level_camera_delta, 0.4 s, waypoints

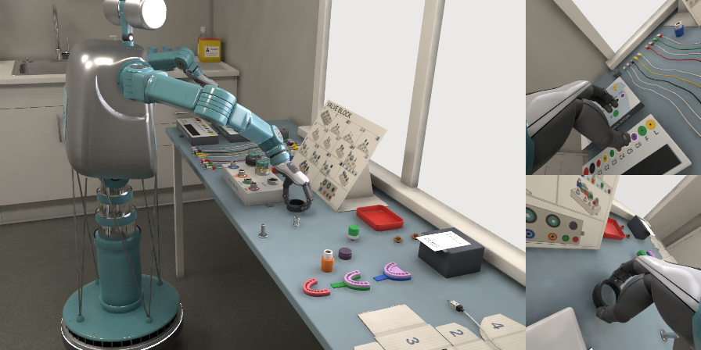R 129 688 1548, 0 100 0, 79 0 -61, 52, tips 15 13 124, 24 81 125, 6 81 125. L -209 550 2252, 0 100 0, -93 0 -37, 54, tips 15 -12 124, 24 -81 125, 6 -81 125. Base. Camera 716, 1 36 93, 100 -3 0

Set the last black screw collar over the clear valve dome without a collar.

R492438515500493500486t501521497i499490499m500490498 L500500500500500500501t500500500i500500500m500500500
